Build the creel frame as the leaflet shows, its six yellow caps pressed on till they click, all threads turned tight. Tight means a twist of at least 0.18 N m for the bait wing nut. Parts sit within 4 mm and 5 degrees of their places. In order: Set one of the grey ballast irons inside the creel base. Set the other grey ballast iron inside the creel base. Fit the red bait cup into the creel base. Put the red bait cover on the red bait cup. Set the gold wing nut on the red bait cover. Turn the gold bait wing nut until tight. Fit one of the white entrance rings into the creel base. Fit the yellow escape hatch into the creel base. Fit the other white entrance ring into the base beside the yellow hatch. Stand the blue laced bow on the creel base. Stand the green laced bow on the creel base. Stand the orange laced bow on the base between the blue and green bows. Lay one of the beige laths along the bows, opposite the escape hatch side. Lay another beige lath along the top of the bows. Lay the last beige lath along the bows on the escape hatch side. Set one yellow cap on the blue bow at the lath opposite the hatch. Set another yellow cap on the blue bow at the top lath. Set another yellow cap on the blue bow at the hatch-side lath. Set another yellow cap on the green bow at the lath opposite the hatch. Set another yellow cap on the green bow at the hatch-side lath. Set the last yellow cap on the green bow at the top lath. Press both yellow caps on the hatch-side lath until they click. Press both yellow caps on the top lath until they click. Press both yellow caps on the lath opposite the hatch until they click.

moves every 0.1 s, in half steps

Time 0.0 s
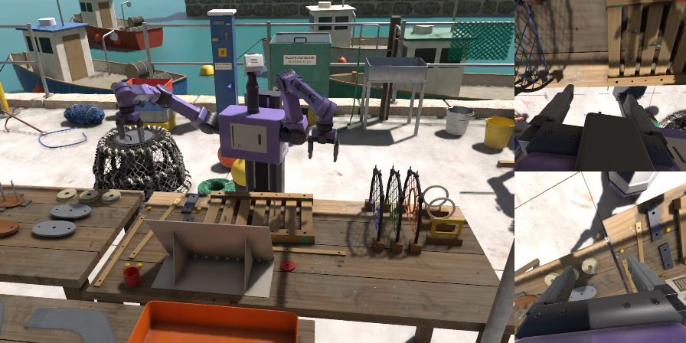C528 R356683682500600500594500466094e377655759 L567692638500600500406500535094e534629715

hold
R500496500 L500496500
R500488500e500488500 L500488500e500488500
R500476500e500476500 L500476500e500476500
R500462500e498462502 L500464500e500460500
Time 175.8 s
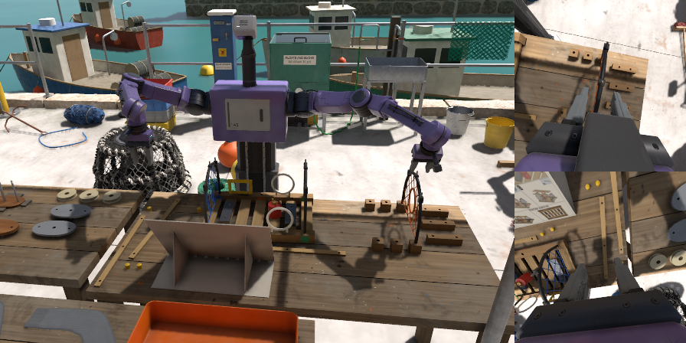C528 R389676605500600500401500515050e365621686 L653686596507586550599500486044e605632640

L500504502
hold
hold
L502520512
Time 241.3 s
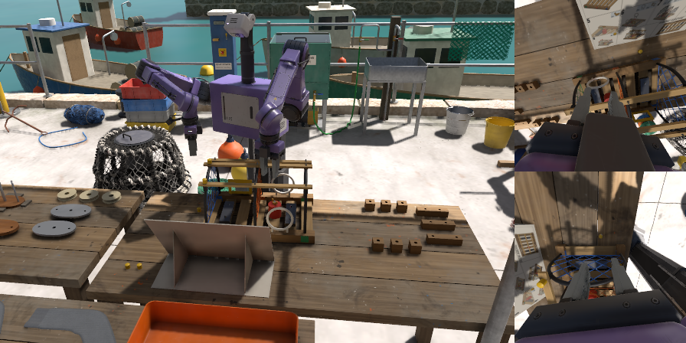C528 R430688648500600500490500600040e378613710 L509675574500600500414500551034e537583643

R497642502501476502500
R501644502500476500500
R501642502500476500500
R499642503499476498500
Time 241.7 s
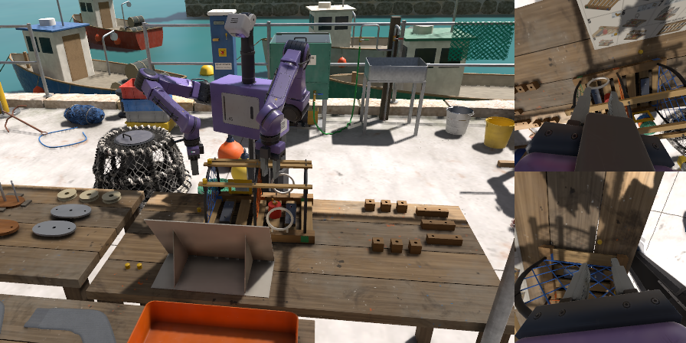C528 R430712648500600501477499597040e376623703 L510676573500600500414500550034e537583643

R499642503499476498500
R501640502499476498500
R502634499498478501500
R502614499498484501500
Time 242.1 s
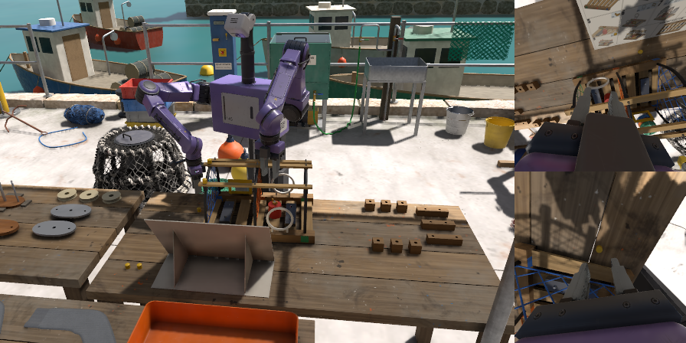C528 R430735648500600501464499593040e378634696 L509676573500600500414500551034e537583643

R500590500498490501500
R500556500
hold
R500508500
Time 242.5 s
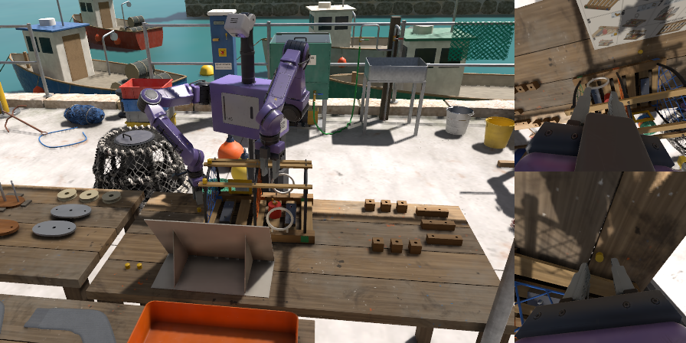C528 R430746648500600500460500591040e379641692 L509676573500600500414500551034e537583643

hold
hold
hold
R499522498
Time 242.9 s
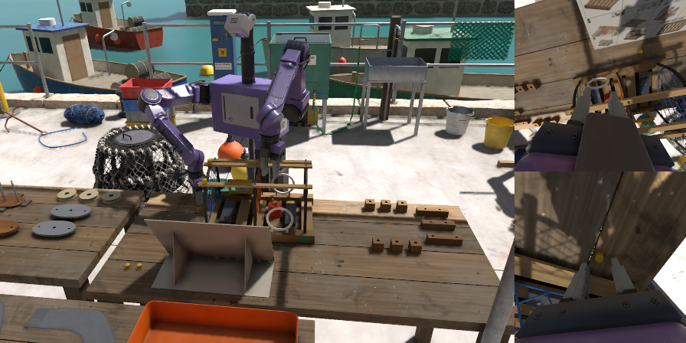C528 R430747648500600500460500591040e379641692 L510676573500600500414500551034e537583643

R499546498
R499564498e516536479
R499562498 Le500502500
R499542498
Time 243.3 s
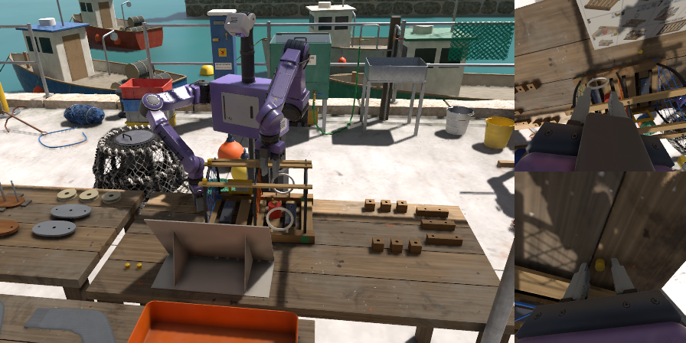C528 R430756648500600500460500591040e381646690 L509676573500600500414500551034e537583643

hold
hold
hold
hold
hold
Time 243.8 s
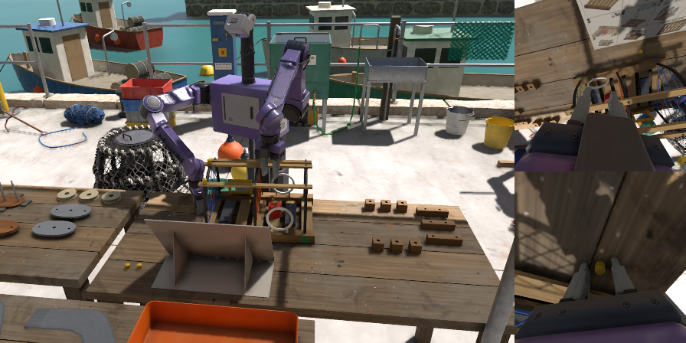C528 R430758648500600500460500592040e381648690 L509675573500600500414500551034e537583643

R500500500500500500460
hold
hold
hold
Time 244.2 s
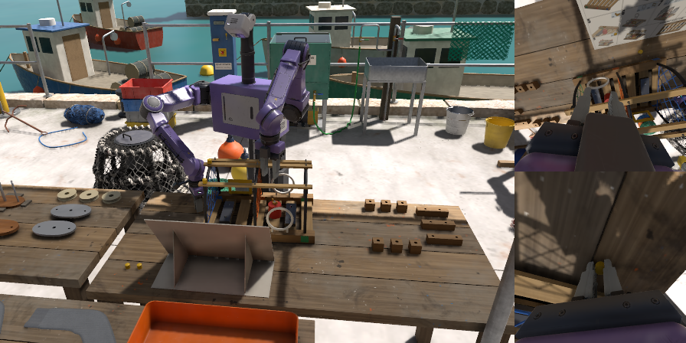C528 R430758648500600500460500592017e381648690 L509676573500600500414500551034e537583643

R500482500
R500448500
R497412507
R495384515
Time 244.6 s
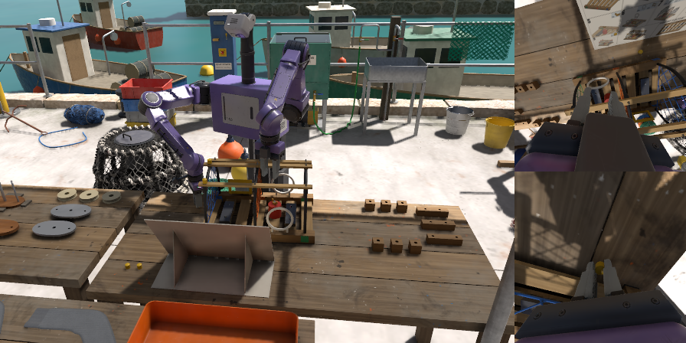C528 R429749648500600500460500592017e380644691 L509676573500600500414500551034e537583643

R491372524
R490368529
R489366532
R489366532
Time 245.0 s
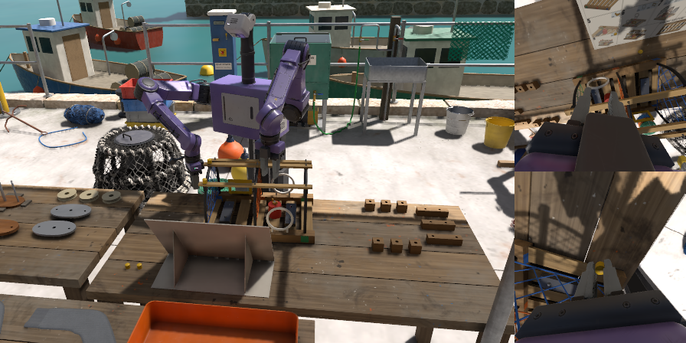C528 R428727653500600499460501592017e375631700 L509676573500600500414500551034e537583643

R489366532
R488366530
R486366531
R486364531
